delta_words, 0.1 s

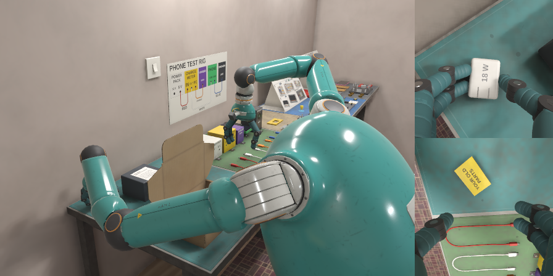R 120 459 1168, -1 100 2, -84 -2 55, 75, tips 0 -47 145, 12 45 146, -12 45 146. L -365 608 1031, -15 86 48, 95 -1 31, 31, tips 0 25 145, 12 -23 146, -12 -24 146. Base. Camera 630, 0 35 93, 100 1 0

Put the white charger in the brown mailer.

R right 0 open 1t500500500i500500500m500500500 L right 1 tipaway 0 close 15t500491497i500510498m500508498 B500500500
